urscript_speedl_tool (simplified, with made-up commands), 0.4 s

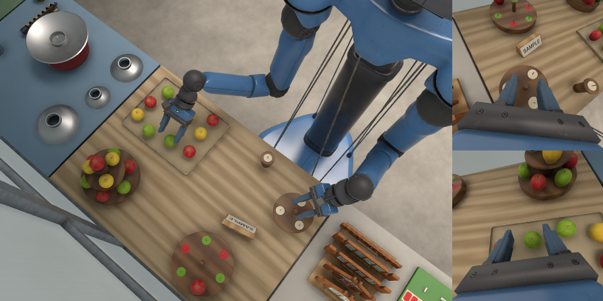R -204 1283 514, -43 69 -58, -80 0 60, 61. L 235 1239 236, -67 73 -14, -21 0 98, 40. Base. Camera 1373, 0 94 33, 100 0 0

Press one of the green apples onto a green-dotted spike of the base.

right: speedl(in_tool([-0.034, 0.013, 0.018, -0.03, -0.01, 0.02]), a=5)
right: rq_move(90)
left: speedl(in_tool([0.000, 0.000, 0.000, 0.00, 0.00, 0.00]), a=5)
left: rq_move(145)
set_base([0.000, 0.000, 0.000])
